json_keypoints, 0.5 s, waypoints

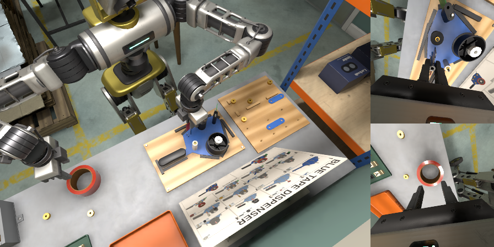R 264 -406 1005, 0 0 -100, -96 29 0, 44. L 364 11 962, -1 -2 -100, 100 -2 -1, 13. Base. Camera 653 -209 1659, -38 26 -89, 61 79 -3
{"right": {"points": [264.1, -405.4, 1124.6, 294.9, -414.8, 1004.7, 233.5, -396.3, 1004.6]}, "left": {"points": [365.1, 13.3, 1081.8, 380.6, 10.6, 961.7, 347.6, 11.4, 962.0]}, "base": [0.0, 0.0, 0.000]}

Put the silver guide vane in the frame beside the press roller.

{"left": {"points": [364.9, 13.3, 1064.1, 378.0, 10.6, 944.0, 349.8, 11.2, 944.2]}}
